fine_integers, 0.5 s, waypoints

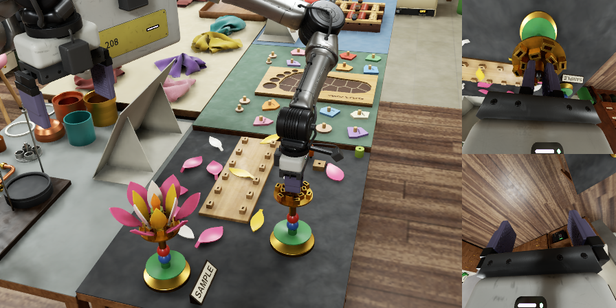R 469 -390 650, 0 0 -100, 0 100 0, 94. L 463 140 192, 0 0 -100, 41 -91 1, 16. Base. Camera 1073 -701 975, -58 60 -55, 74 68 -5
46945,-38998,65007,6,31413,-5,9400,46257,13999,19226,30679,6510,58,1648,0,0,0

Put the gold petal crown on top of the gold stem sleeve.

46934,-39072,64937,7,31413,-4,9400,46257,13999,19026,30675,6524,65,4349,-7,-17,3
